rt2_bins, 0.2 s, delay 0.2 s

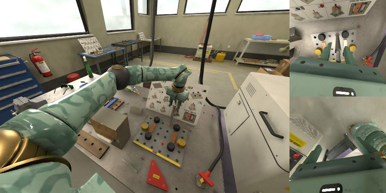R 267 -480 251, -1 0 -100, -91 42 1, 110. L 614 135 209, 5 -2 -100, -23 -97 0, 40. Base. Head 33 37. Camera 151 47 607, 67 44 -60, 55 -84 0

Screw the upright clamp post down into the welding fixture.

0 128 128 128 128 128 128 0 128 128 128 127 128 128 162 128 128 128 128 128
